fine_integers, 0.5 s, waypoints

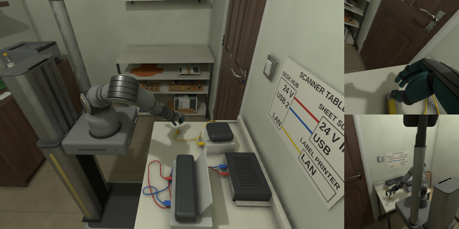R 401 166 838, 3 25 -97, 86 49 15, 15, tips 13 26 104, 20 53 105, 5 53 105. Base. Camera 409 -645 1494, -4 81 -59, 100 3 -2
40073,16638,83811,-14936,-26313,-3506,1479,1270,2568,10414,1998,5323,10509,534,5290,10494,0,0,0

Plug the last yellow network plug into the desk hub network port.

40669,15007,84376,-20419,-20010,-632,1504,1281,2535,10422,2019,5313,10548,533,5309,10502,5,-15,3
